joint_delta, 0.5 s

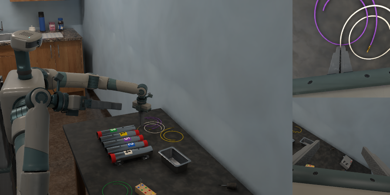R joints 16 71 61 141 -82 91 9, 393 -428 575, 92 25 -29, 35 -86 37, 128. L joints 66 42 -73 62 74 -82 60, 711 422 12, 0 0 -100, 65 -76 0, 1. Torso joints 744. Base. Camera 270 -1503 1085, 22 89 -40, 97 -23 2

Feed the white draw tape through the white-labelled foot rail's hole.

R501500501500501501500500 L509512507534501476552499 B500500500
